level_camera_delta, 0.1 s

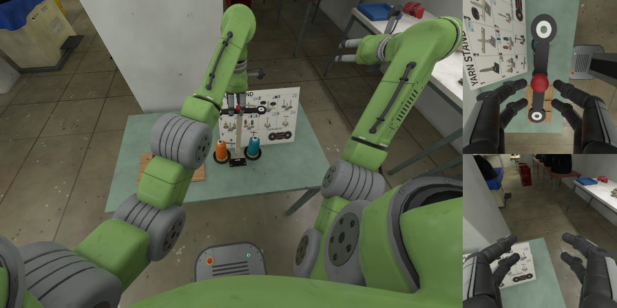R 392 308 572, 8 53 85, 100 0 -9, 71, tips 19 -43 146, 18 44 146, -18 44 147, -18 -44 147. L 13 451 483, -1 100 0, 11 0 -99, 41, tips 18 29 146, 18 -29 147, -18 -28 146, -18 28 147. Base. Camera 838, 0 85 53, 100 0 0

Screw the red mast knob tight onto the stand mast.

R500500500500500500501t500500500i500500500m500500500r500500500 L503501492500443500501t500500500i500500499m500500500r500500499 B500500500
